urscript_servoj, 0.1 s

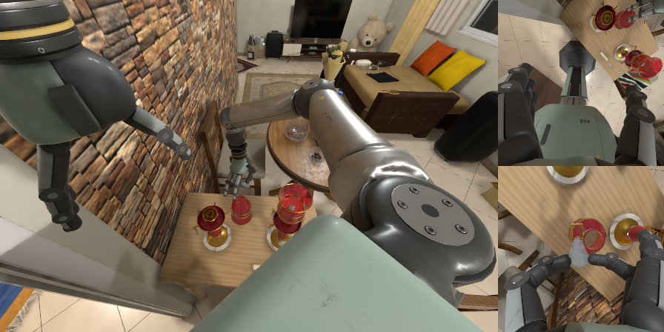R joints 89 43 -116 77 -75 19 23, 499 -334 209, -29 9 -95, -15 98 14, 21, tips 0 -22 129, 23 82 143, 0 16 131, -23 89 139. L joints 153 10 -97 106 -74 60 -79, 335 -28 671, 0 0 -100, 0 -100 0, 126, tips 0 76 145, 23 -74 147, 0 -74 147, -23 -74 147. Torso joints 855. Base. Camera 116 -52 860, 52 -42 -74, -63 -78 0
servoj([1.5538, 0.7500, -2.0270, 1.3501, -1.3037, 0.3271, 0.4084]) # right
rq_move(212) # right
set_thumb([0.000, -0.022, 0.129]) # right
set_index([0.023, 0.082, 0.143]) # right
set_middle([0.000, 0.016, 0.131]) # right
set_ring([-0.023, 0.089, 0.139]) # right
servoj([2.6616, 0.1790, -1.6893, 1.8506, -1.2832, 1.0494, -1.3743]) # left
rq_move(0) # left
set_thumb([0.000, 0.076, 0.145]) # left
set_index([0.023, -0.074, 0.147]) # left
set_middle([0.000, -0.074, 0.147]) # left
set_ring([-0.023, -0.074, 0.147]) # left
set_torso([0.855])
set_base([0.000, 0.000, 0.0000])

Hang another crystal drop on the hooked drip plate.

servoj([1.5341, 0.5733, -2.0402, 1.2330, -1.2858, 0.3855, 0.8973]) # right
rq_move(243) # right
set_thumb([0.000, -0.018, 0.127]) # right
set_middle([0.000, 0.012, 0.128]) # right
set_ring([-0.023, 0.082, 0.143]) # right
servoj([2.6556, 0.1811, -1.6872, 1.8562, -1.2799, 1.0424, -1.3675]) # left
set_torso([0.857])
set_base([0.000, 0.000, -0.0003])
